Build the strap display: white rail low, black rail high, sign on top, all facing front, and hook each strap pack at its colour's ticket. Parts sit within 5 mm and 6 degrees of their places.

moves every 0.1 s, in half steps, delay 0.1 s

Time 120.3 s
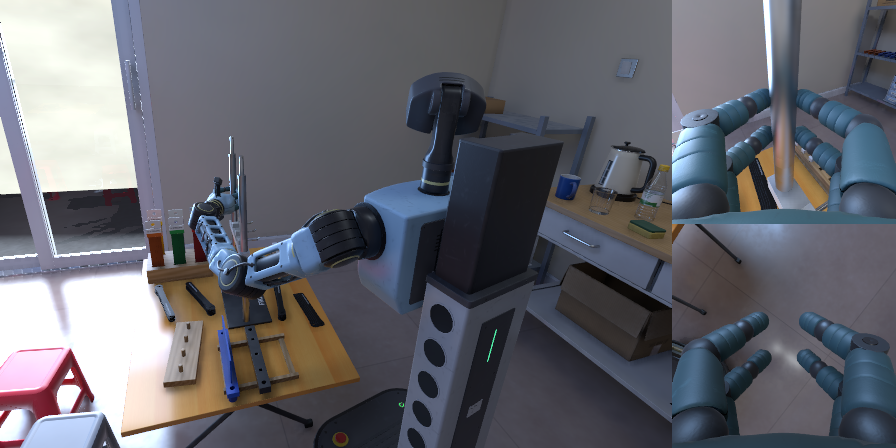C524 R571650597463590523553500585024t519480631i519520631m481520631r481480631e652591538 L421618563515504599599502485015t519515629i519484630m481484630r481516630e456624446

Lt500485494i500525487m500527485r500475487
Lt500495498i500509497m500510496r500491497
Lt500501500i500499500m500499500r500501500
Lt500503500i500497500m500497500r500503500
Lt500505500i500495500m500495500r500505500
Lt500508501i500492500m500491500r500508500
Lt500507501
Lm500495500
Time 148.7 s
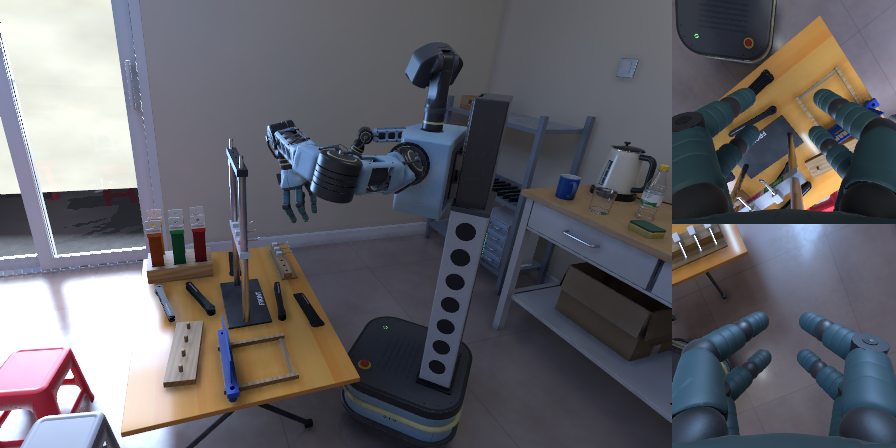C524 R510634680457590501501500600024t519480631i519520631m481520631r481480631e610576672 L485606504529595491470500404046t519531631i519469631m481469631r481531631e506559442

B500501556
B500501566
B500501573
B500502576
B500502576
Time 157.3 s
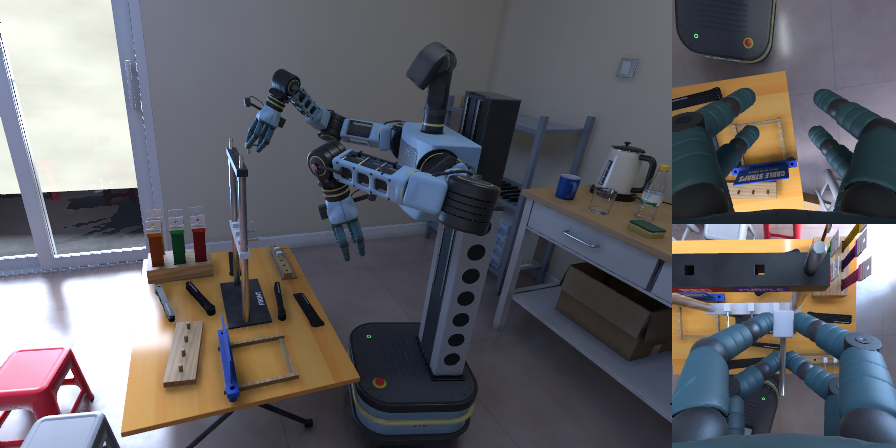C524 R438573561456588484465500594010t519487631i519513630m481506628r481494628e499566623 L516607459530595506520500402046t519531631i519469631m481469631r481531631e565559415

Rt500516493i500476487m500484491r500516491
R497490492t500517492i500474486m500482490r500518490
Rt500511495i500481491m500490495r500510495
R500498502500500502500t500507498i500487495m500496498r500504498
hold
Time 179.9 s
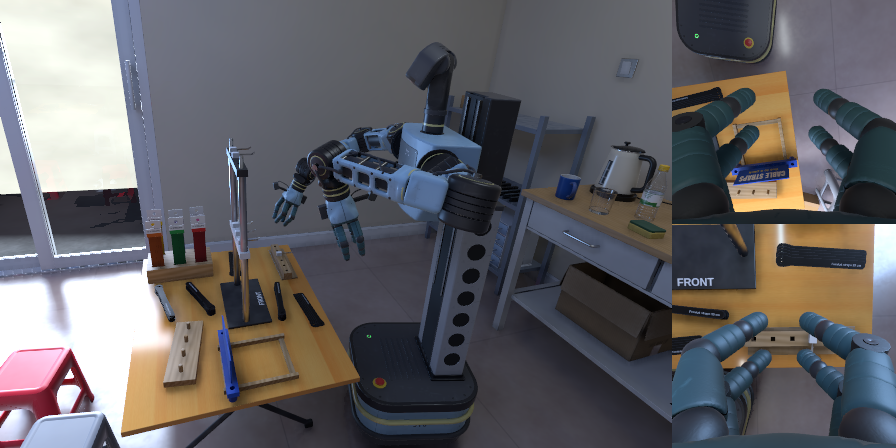C524 R456659603457589484465500594025t519480631i519520631m481520631r481480631e534586660 L516606459530595506520500402046t519531631i519469631m481469631r481531631e565559415

R507644567500500502500
R507640565
R508628559
R506606551
R506570533
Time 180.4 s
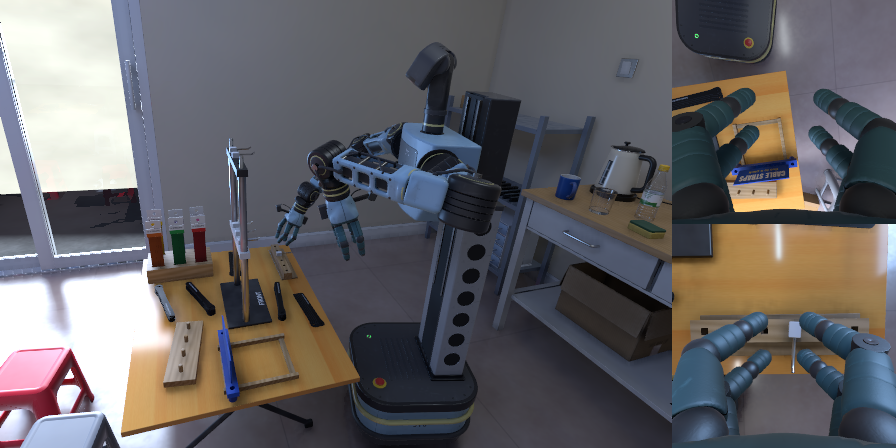C524 R457685615457589483465500594025t519480631i519520631m481520631r481480631e535594658 L516606459530595506520500402046t519531631i519469631m481469631r481531631e565559415

hold
R503514508
hold
hold
hold
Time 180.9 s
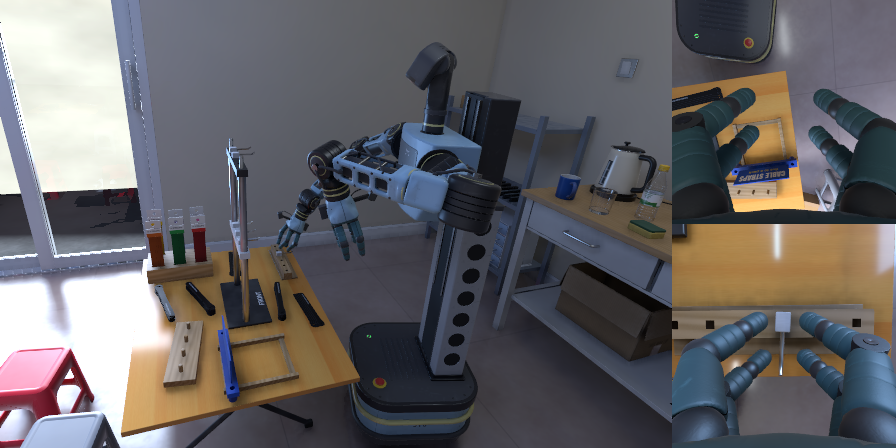C524 R457690618456588484465500594025t519480631i519520631m481520631r481480631e535595657 L516606459530595506520500402046t519531631i519469631m481469631r481531631e565559415

hold
R500498498
hold
R498498494
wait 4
R500510500500502502500
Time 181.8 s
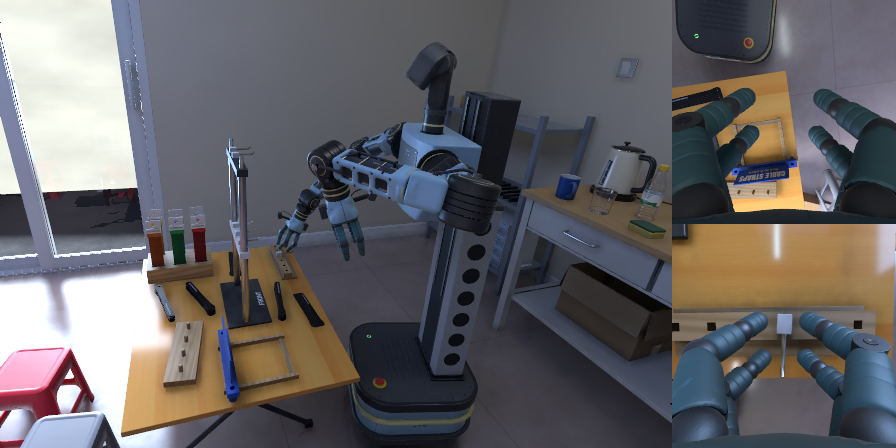C524 R457690617456588484465500594025t519480631i519520631m481520631r481480631e534596656 L516606459530595506520500402046t519531631i519469631m481469631r481531631e565559415

R500524500500504502500
R502536500498506502500
R502542500
R502542500
R502540500
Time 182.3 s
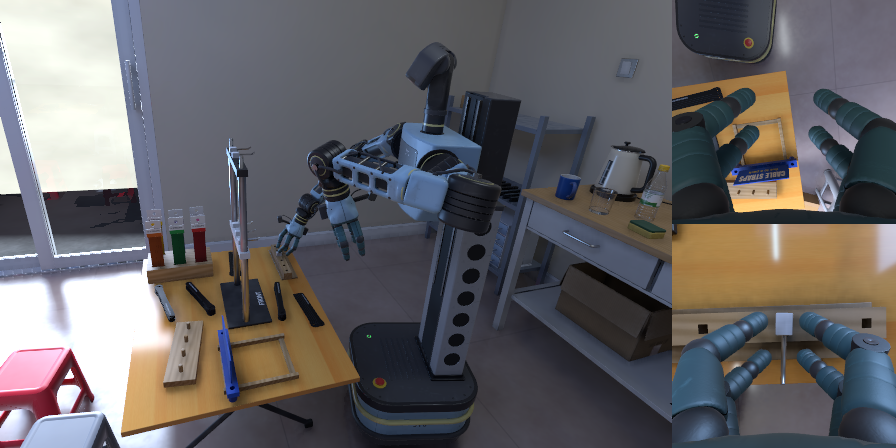C524 R457696617455588484467501594025t519480631i519520631m481520631r481480631e533599654 L516606459530595506520500402046t519531631i519469631m481469631r481531631e565559415

R502530500
hold
hold
hold
hold
hold
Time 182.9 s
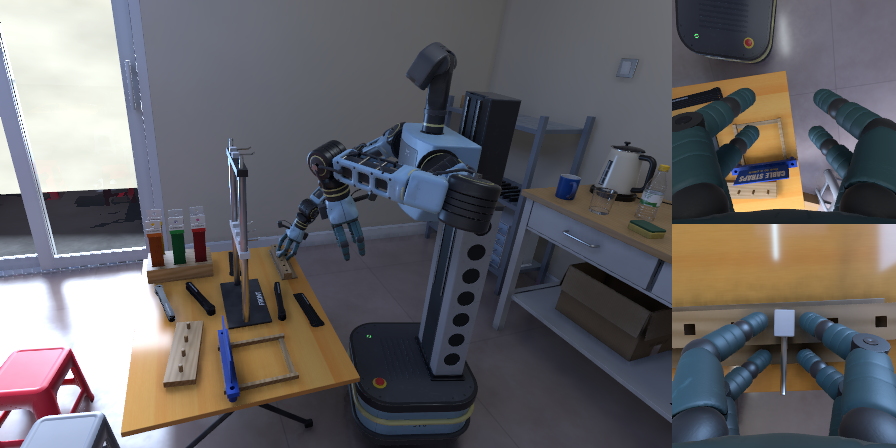C524 R457700617455588484468500595025t519480631i519520631m481520631r481480631e533601653 L516606459530595506520500402046t519531631i519469631m481469631r481531631e565559415

hold
Rt500506500i500495500m500495500r500505500
hold
Rt500506500i500495500m500495500
Rt500506500i500495500m500495500r500505500
Ri500495500m500496500r500504500
Rt500506497i500492497m500493497r500507497
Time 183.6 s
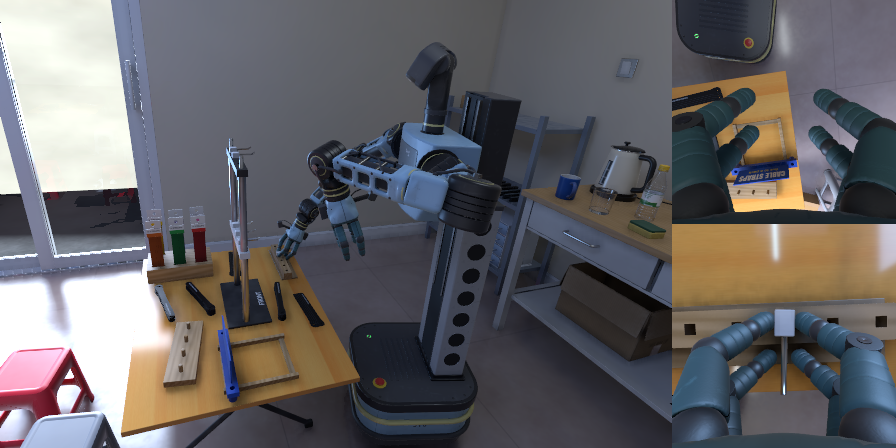C524 R457700617455588484468500595013t519486632i519516632m481513631r481487631e533601653 L517606459530595506520500402046t519531631i519469631m481469631r481531631e565559415

Rt500513493i500479490m500482491r500518491
Rt500517491i500474486m500477487r500522488
R502498500t500510495i500482492m500490495r500509495
R502496500t500510495i500481491m500491495r500509495
R502484500t500507497i500487494m500496498r500504498
R500466500t500506498i500488495m500497499r500503499
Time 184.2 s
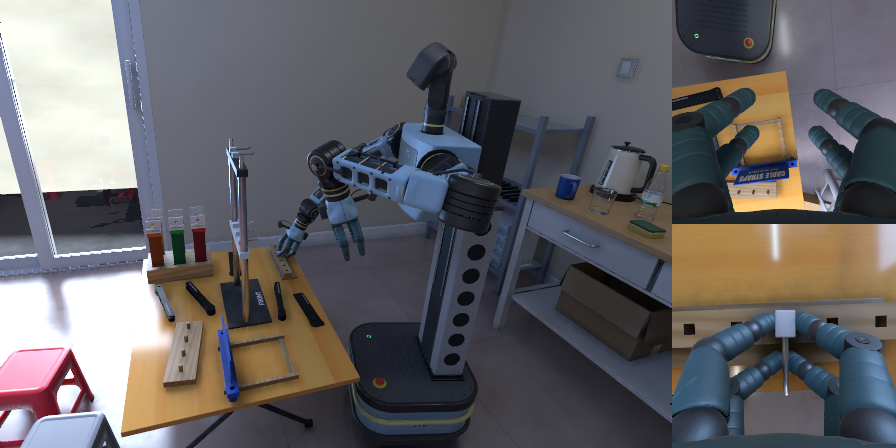C524 R457700617455588484468500595011t519488630i519514631m481506628r481494628e533601653 L516606459530595506520500402046t519531631i519469631m481469631r481531631e565559415

R500444498t500508497m500496498r500504498
R500424494i500486494m500495497
R502406478
R501388458t500510496i500483493m500492496r500508496
R501376436t500512495i500480491m500489495r500511495e497456516
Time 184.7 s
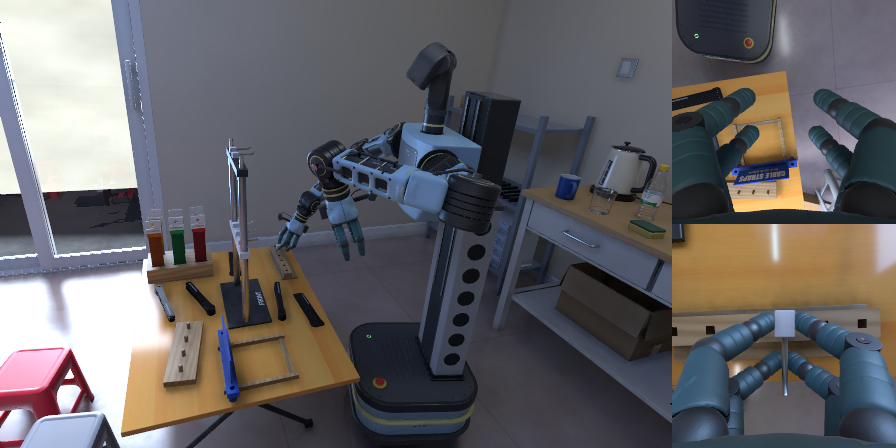C524 R457688615455588484468500595011t519487630i519514631m481506628r481494628e535595657 L516606459530595506520500402046t519531631i519469631m481469631r481531631e565559415

R500372420500498498500t500515494i500477489m500486493r500514493
R501372410t500517493i500474487m500483491r500517491
R501374404498498498500t500518492i500472485m500481489r500519489
R503376402t500518491i500472483m500481488
R503376400498498498500t500517492i500473485m500482490r500518490
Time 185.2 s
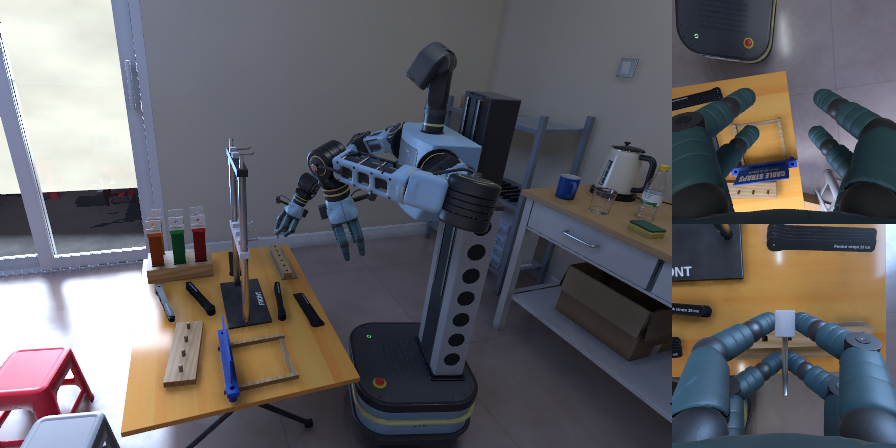C524 R457666602455588484467500594010t519488630i519514631m481505628r481495628e534589658 L516606459530595506520500402046t519531631i519469631m481469631r481531631e565558415

R505376400t500516492m500483490r500517490
R505374400498496500500i500474486r500516490
R507374400
R507376400
R509376402
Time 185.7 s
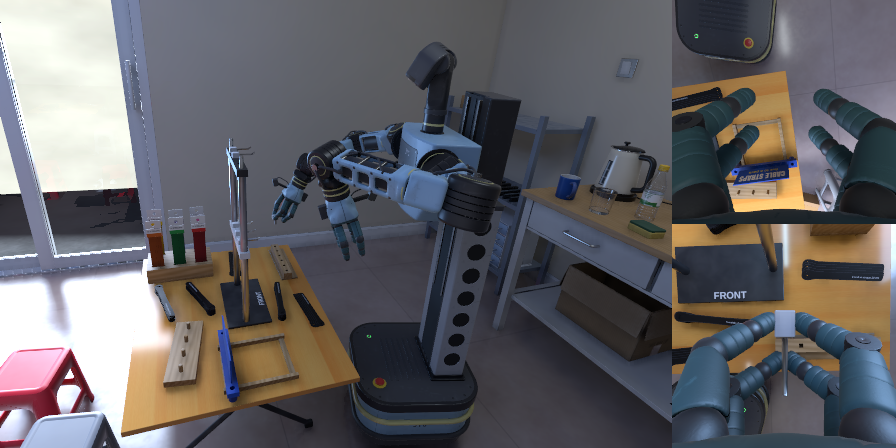C524 R457643583456588483466501594010t519488630i519514630m481505628r481495627e526588654 L516606459530595506520500402046t519531631i519469631m481469631r481531631e565558415

R511376403
R513374405
R515374403
R517374405
R517376403t500514494i500477488m500486492r500513493
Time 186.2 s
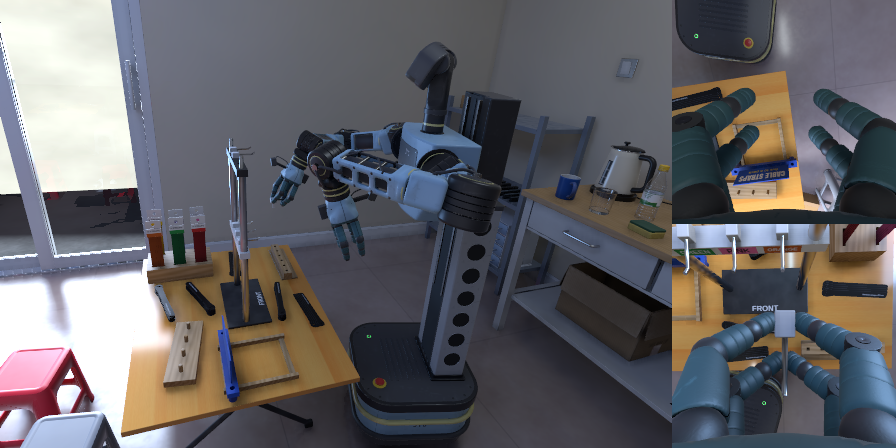C524 R459617563456588482465502594010t519488630i519514630m481505628r481495627e510584640 L516606459530595506520500402046t519531631i519469631m481469631r481531631e565558415

R515376405t500508497i500485493m500494497r500506497
R513376405t500506498i500488495m500497499r500503499
R507376406
R495374407502500502500
R477378410m500496498
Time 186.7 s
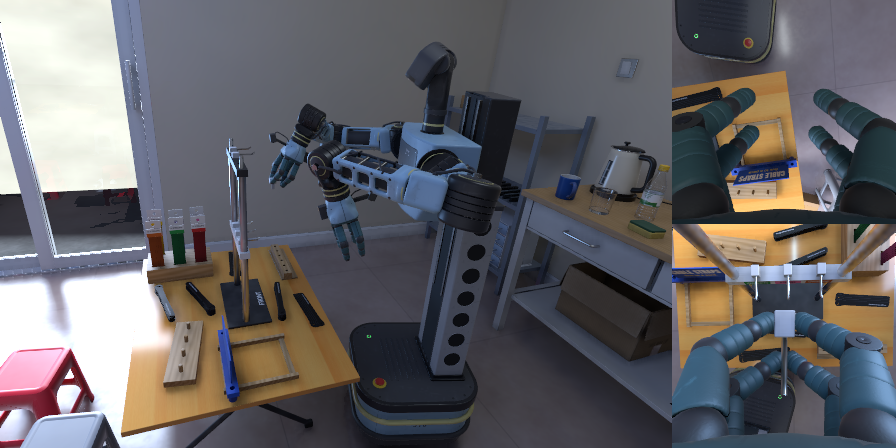C524 R461593544457588482465502594011t519487631i519514631m481506628r481493628e498574621 L516607459530595506520500402046t519531631i519469631m481469631r481531631e565558415

R456382417500498504500t499508497i500486494m500495497r500505497
R441394427t499510496i500484493m500492496r500508496
R436412443t500511495i500481491m500490495r500510495
R447436460t500513494i500478489m500487493r500512493
R465462479t500515494i500476488m500485492r500515492
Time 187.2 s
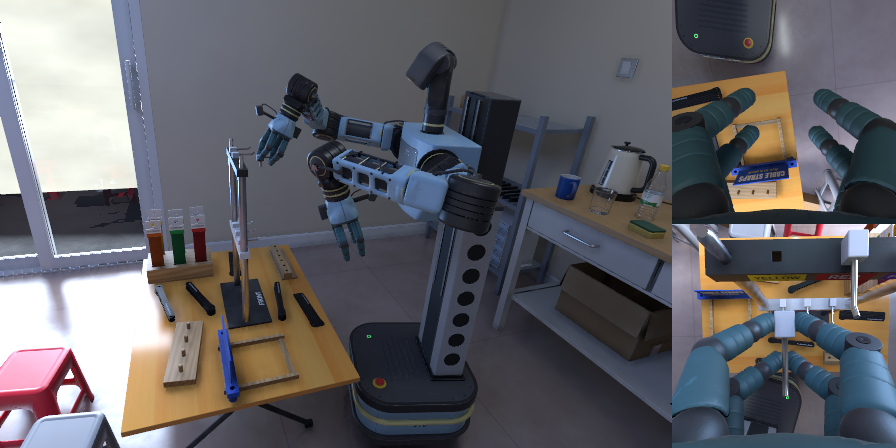C524 R451573529456588483465501594010t518487630i519514630m481506628r481494628e495560602 L516607459530595506520500402046t519531631i519469631m481469631r481531631e565558415

Rt500517493i500473485m500482490r500518490
Rt500517492i500472484m500482489r500518489
R498496502500500502500t500512495i500480490m500489494r500511494
R500498502t500506498i500488495m500497499r500503499
hold
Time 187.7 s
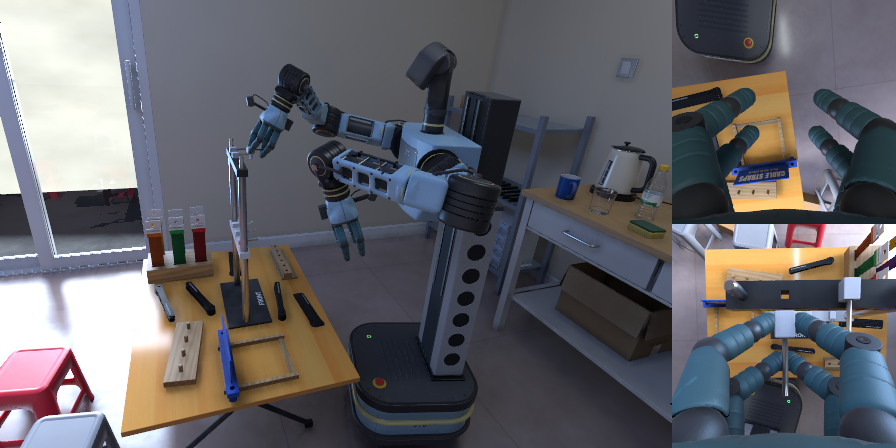C524 R448570527455588482465501594010t518488630i519514630m481505628r481494628e496558600 L516606459530595506520500402046t519531631i519469631m481469631r481531631e565559415

Rr500503499
R494500500m500497498
R478502494502500500500
R465504489504500500500
R455506485506498498500
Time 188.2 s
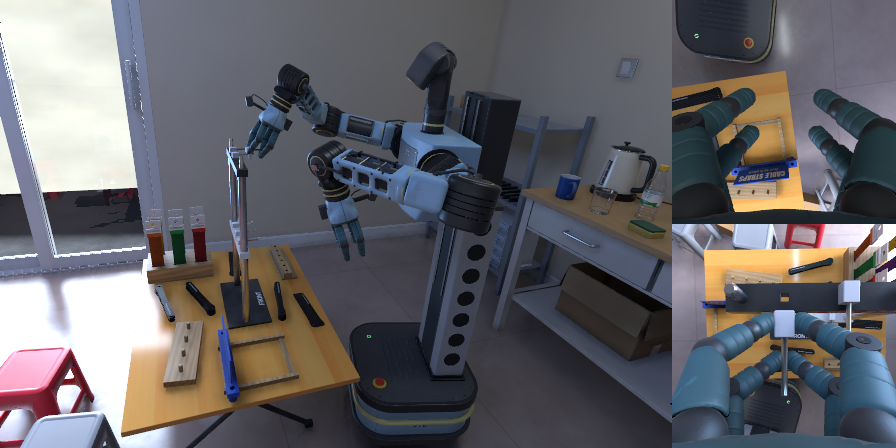C524 R446570527455588483465500594011t518487631i519514630m481506628r481493628e496558598 L516606459530595506520500402046t519531631i519469631m481469631r481531631e565559415

R459506487i500487495m500495498r500504498
Rt500509496i500484493m500493496r500507496
R488502499t500511495i500482491m500490495r500509495
R498504502500500502500t500509496i500484493m500493497r500507497
R500510502t500507498i500488495m500496499r500503499
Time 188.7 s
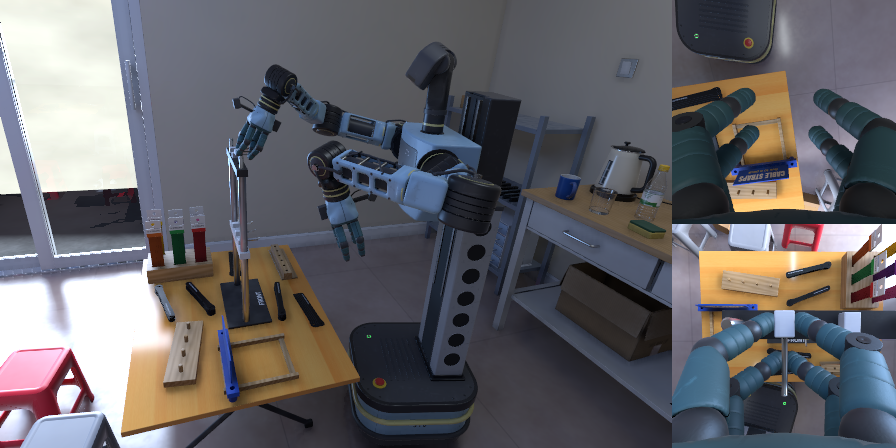C524 R440571525457589485464498593010t518487630i519514630m481506628r481494628e496556594 L516607459530595506520500402046t519531631i519469631m481469631r481531631e565559415

R502514500i500487495r500504499
R502514500t500508497m500495498r500504498
R502510502
Rt500508497i500488495m500496498
hold
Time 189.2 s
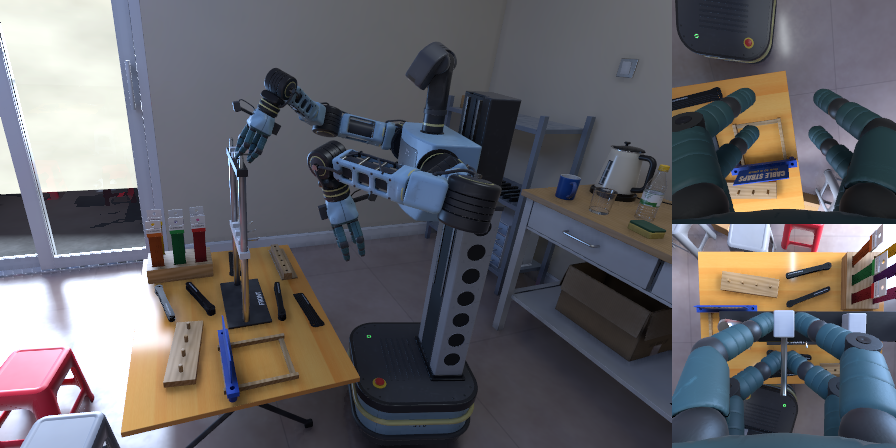C524 R440573524456589485464498593011t518487631i519514630m481506628r481494628e496558594 L516607459530595506520500402046t519531631i519469631m481469631r481531631e565559415

hold
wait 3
R504500506
Rt500507497i499488495r500503498
R504500506i499488495
Ri499488495
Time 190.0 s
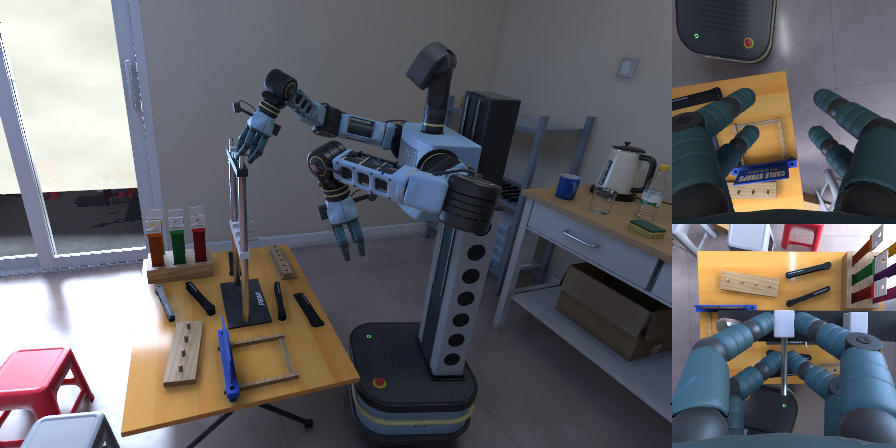C524 R440574525456589485464498593011t518487631i519514630m481506628r481493628e496558595 L516607459530595506520500402046t519531631i519469631m481469631r481531631e565559415

Ri499488495r500504498
Rt500508497i499487495m500495498r500505498
Ri499487494
Ri499486494r500506498
R504502502i499486495
R504510502i499487495
R502518502
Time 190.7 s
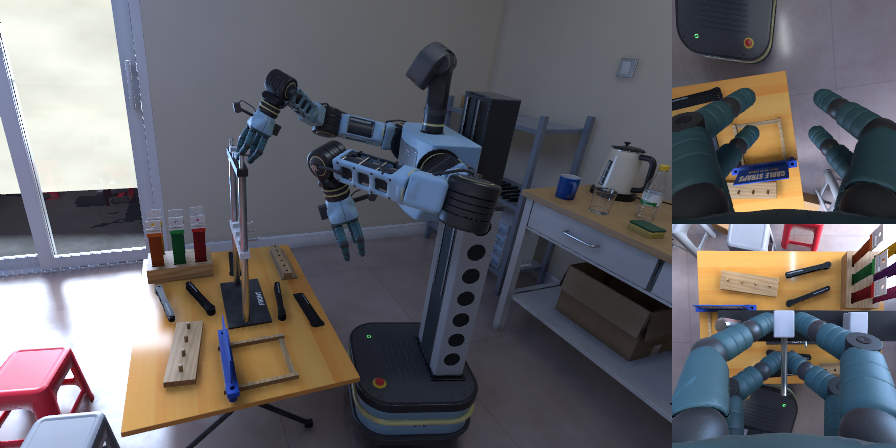C524 R440574525456589485464498593011t518487631i519514630m481506628r481493628e496558595 L516607459530595506520500402046t519531631i519469631m481469631r481531631e565559415

R502522502
R502518502
hold
Ri499488495m500496498r500504498
Ri499488495
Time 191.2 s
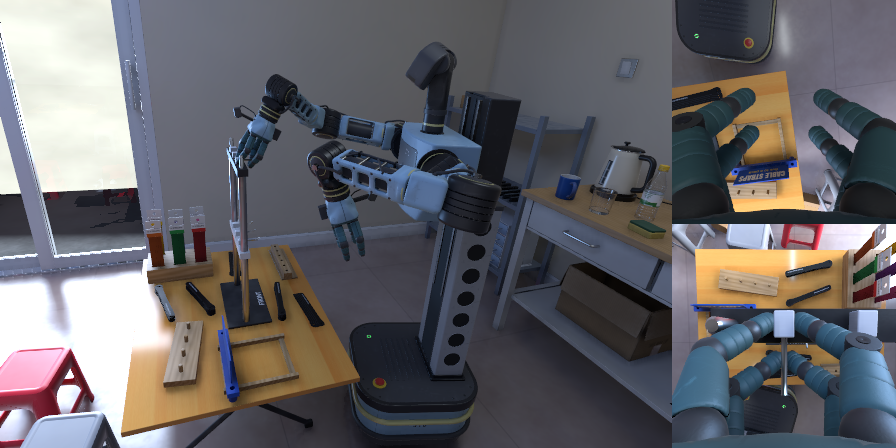C524 R440577525456588485464498593011t519487631i519514630m481506628r481494628e495560596 L516607459530595506520500402046t519531631i519469631m481469631r481531631e565559415

Rt500509497i499485494m500493497r500507497
Rt500511496i499482492m500490495r500510495
Rt500513495i499480491m500488494r500512494
Rt500506498i499490496m500495497r500505497
Rt500499500i500501500m500501500r500499500
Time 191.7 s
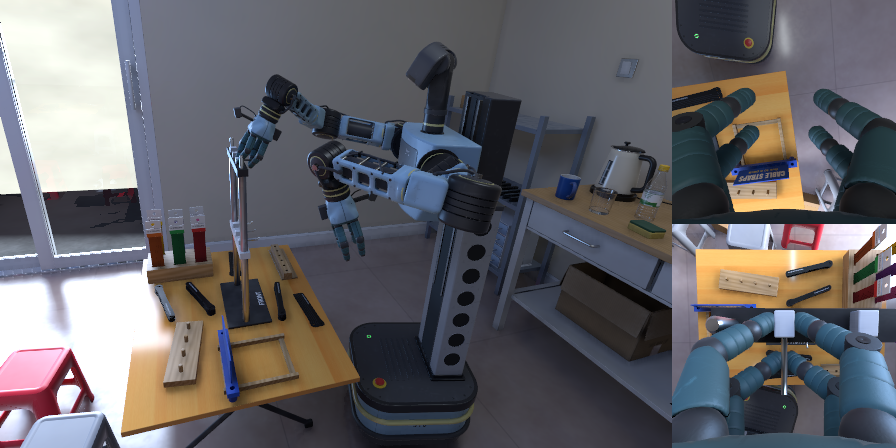C524 R440577525456588485464498593011t519487630i519514630m481506628r481494628e495560596 L517607459530595506520500402046t519531631i519469631m481469631r481531631e565559415

Rt500497500i500503500m500503500r500497500
Rt500495500i500504500m500505500r500495500
Rt500494500i500505500m500509501r500492501
Rt500493501i500503500m500509502r500491502
Rt500494501m500508502r500492502
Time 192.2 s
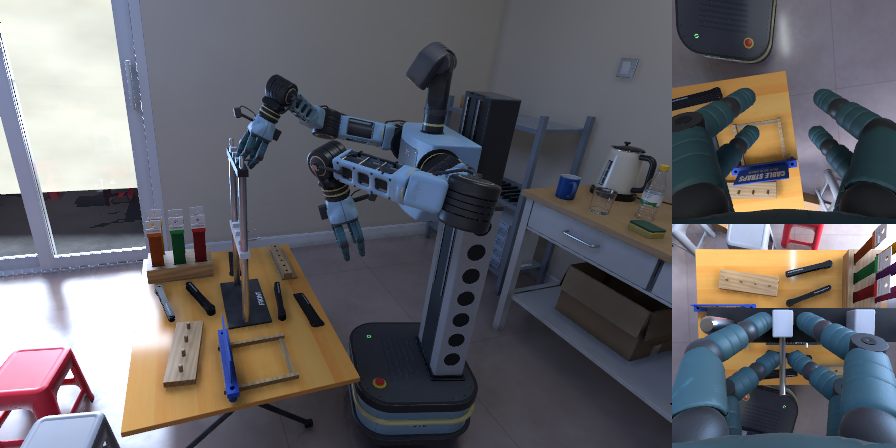C524 R440577525456588485464498593020t519483630i519519631m481512629r481488628e495560596 L516607459530595506520500402046t519531631i519469631m481469631r481531631e565559415

Rt499494501m500506502r500494502
R502488502
R502466504t499496501
R504446504
R512430507500498502500t500502500
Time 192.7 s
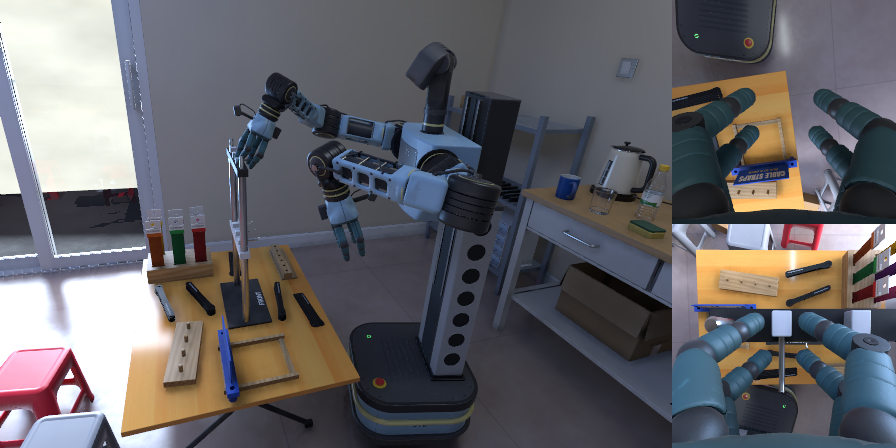C524 R440574525456589485464498593027t518476631i519520631m481519631r481481631e496558595 L516607459530595506520500402046t519531631i519469631m481469631r481531631e565559415

R529434512498494506500t500504500
R551450522493488510500
R572478535491484513500
R589508549489478515500
R588542563487476517500
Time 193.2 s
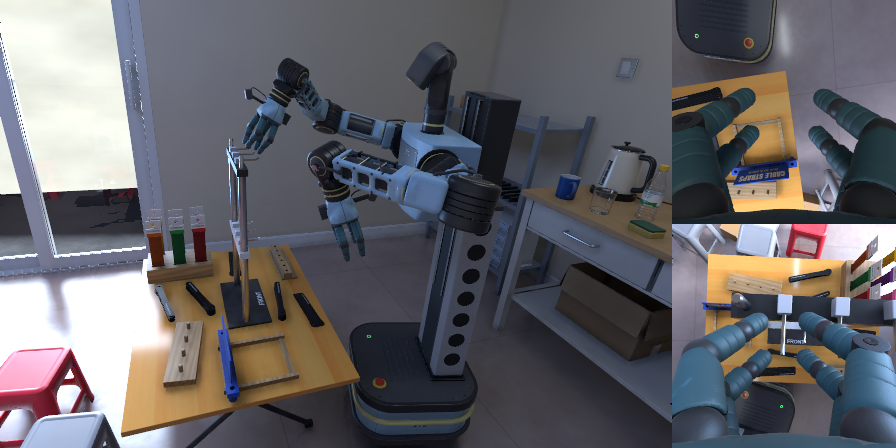C524 R449566529452585478457499590024t518480631i519520631m481519631r481481631e496557604 L516607459530595506520500402046t519531631i519469631m481469631r481531631e565559415

R575572572487474517500
R556600578487474519500
R538620581487474519500
R529620574487476519500
R525608566489480517500
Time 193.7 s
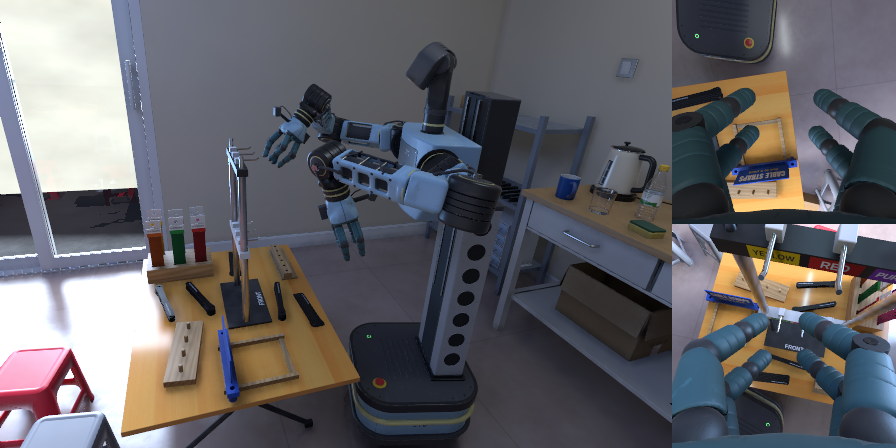C524 R459583542445575462443500582024t518480631i519520631m481519631r481481631e502574631 L516606459530595506520500402046t519531631i519469631m481469631r481531631e565559415

R520578550
R516546529495492508500
hold
hold
R502502502
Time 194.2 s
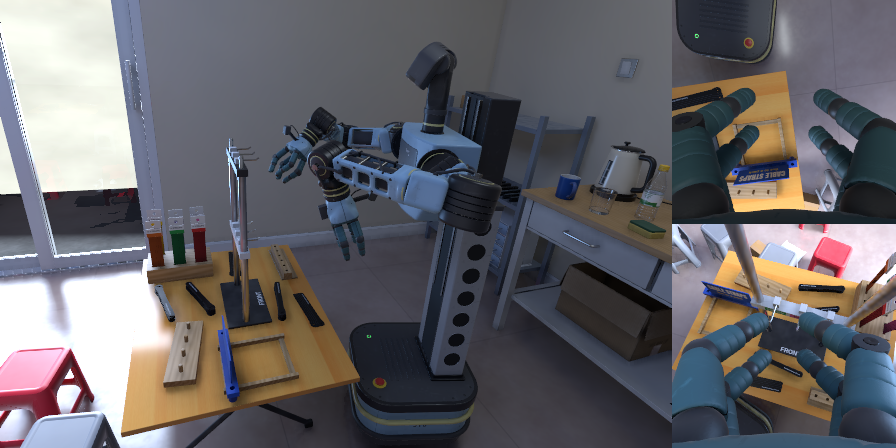C524 R461593548443570456438499579024t518480631i519520631m481519631r481481631e510581642 L516606459530595506520500402046t519531631i519469631m481469631r481531631e565559415

hold
hold
hold
hold
R500500500
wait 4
B500500496
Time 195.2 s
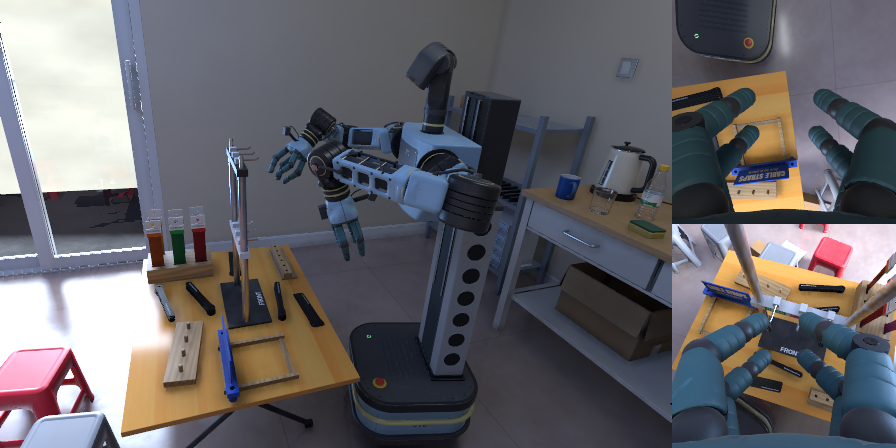C524 R461593548444570456438500579024t518480631i519520631m481519631r481481631e510581642 L516606459530595506520500402046t519531631i519469631m481469631r481531631e565559415

B500500486
B500500470
B500500455
B501500443
B501500433
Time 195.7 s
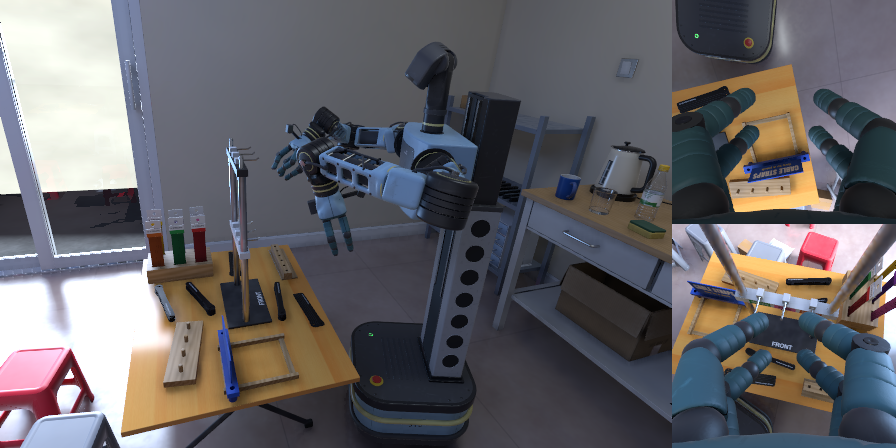C524 R462593560440570462446499584024t518480631i519520631m481519631r481481631e518581647 L509607466530595503511500401046t519531631i519469631m481469631r481531631e556559417

B501501427
B500501423
B500500424
B501500428
B501500435
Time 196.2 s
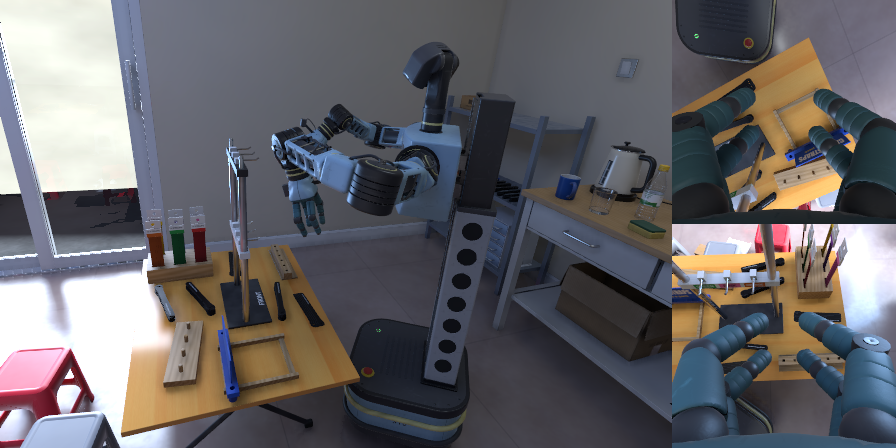C524 R472593594431570480472500596024t518480631i519520631m481519631r481481631e552581663 L490606491530595495482500402046t519531631i519469631m481469631r481531631e518559432

B501500445
B500500458
B500500473
hold
hold
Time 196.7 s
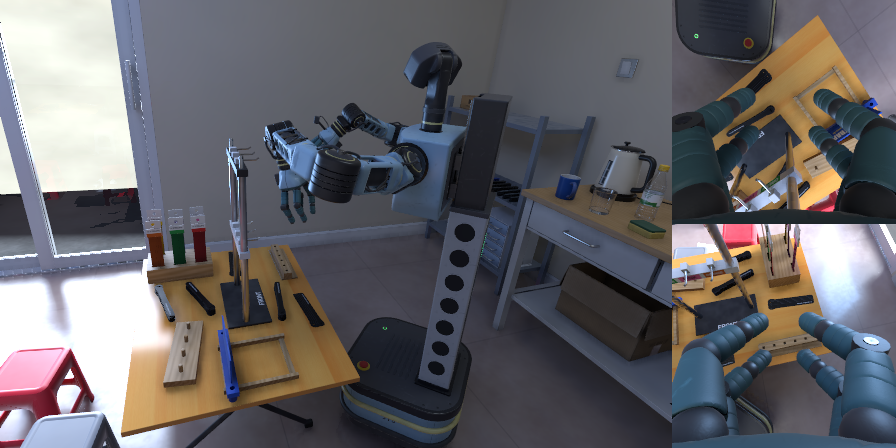C524 R480593609429570490485500599024t518480631i519520631m481519631r481481631e568581666 L484606504529595491469500405046t519531631i519469631m481469631r481531631e505559442

hold
hold
hold
L486504493500492500500t500495500i500506500m500506500r500495500
L471512484498482500500t500498500i500503500m500503500r500497500
L448522472498468500500t500490498i500516496m500516496r500484496e498520498
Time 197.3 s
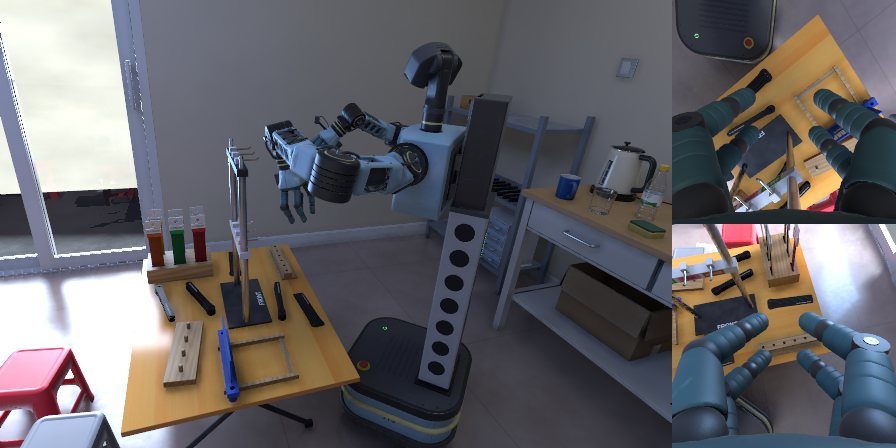C524 R480593609429570490485500599024t518480631i519520631m481519631r481481631e568581666 L483607504529595491471500404042t519529631i519471631m481471631r481529631e504559442

L432530465496458502500t500496500i500505500m500505500r500496500e496522500
L421534460496452502500t500496501i500504501m500504501r500497501
L417538458496448502500t500498502i500501502m500500502r500499502
L417538458496448502500t500496501m500501501
L417542458496446502500t500493498i500510497m500510497r500490497
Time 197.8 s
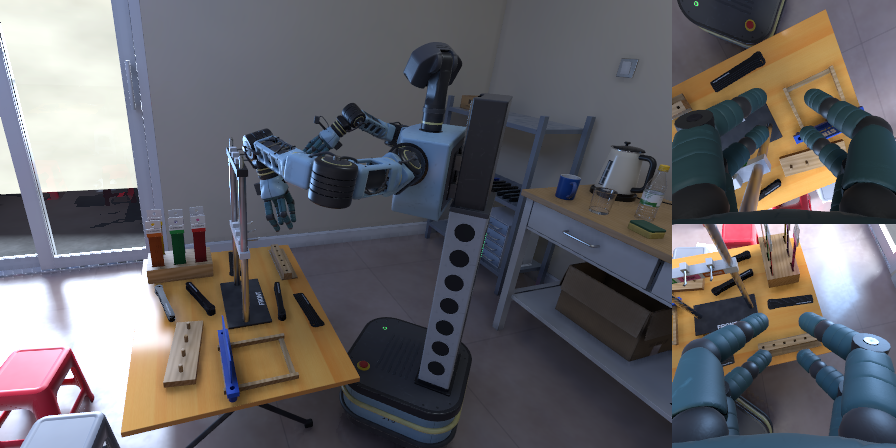C524 R479593609429570490485500599024t518480631i519520631m481519631r481481631e568581666 L469613497531595498499498400028t519523631i519479631m481479631r481522631e504562442

L419544460496448500500t500485494i500523491m500523491r500478491
L421548460496446500500t501500500i500499500m500499500r500501500
L423550462498448500500t500504502
L424552464498446500500e479508518
L428556467498446500500r500506502e474512522
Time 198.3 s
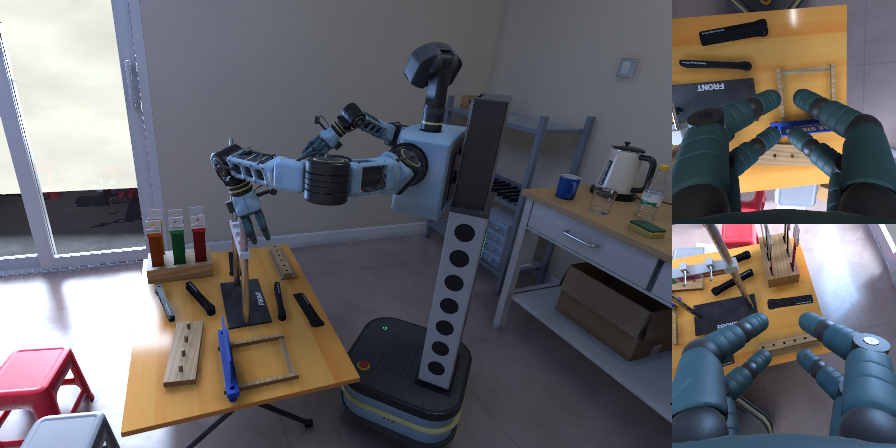C524 R479593609429570490485499599024t518480631i519520631m481519631r481481631e568581666 L454622490532594507532496406018t519518631i519484630m481484630r481517630e500562445

L432560467500446500500e474516522
L436566467500446500500
L442568466502448500500
L449570464502448500500
L453572462502448500500
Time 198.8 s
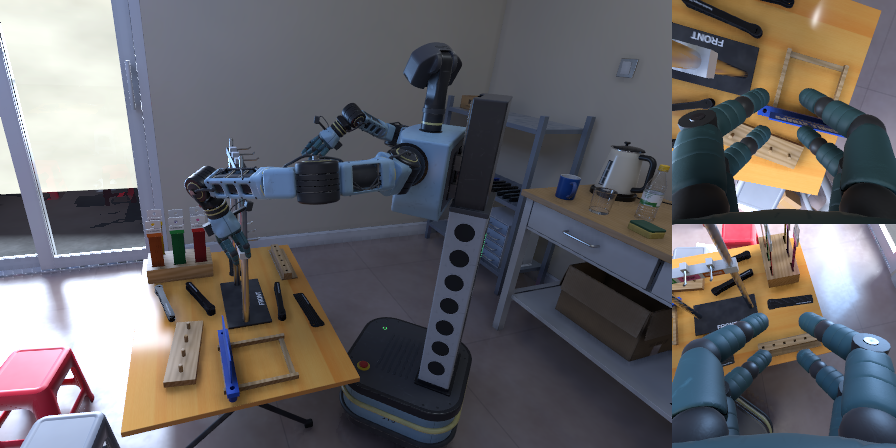C524 R479593609429570490485499599024t518480631i519520631m481519631r481481631e568581666 L442632485530594517560495420023t519520631i519480631m481480631r481520631e496564449

L461574459504446500500
L467574457504446500500
L475572456504446502500
L483568455504446502500
L491564455504446502500
